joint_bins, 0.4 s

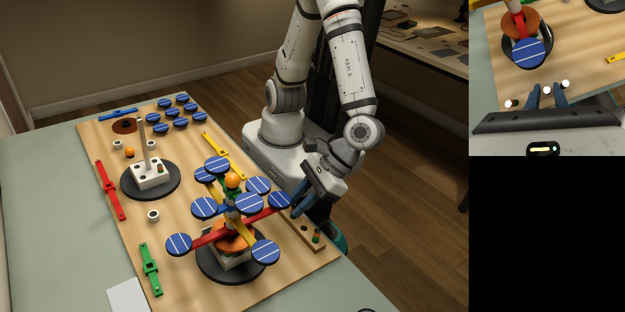R joints -74 15 120 -47 54 -59, 306 376 911, 57 -15 -81, -26 -97 0, 26. Torso joints 384. Camera 708 792 1508, -39 -67 -63, -87 50 0

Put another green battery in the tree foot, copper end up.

128 130 129 127 126 130 59 128
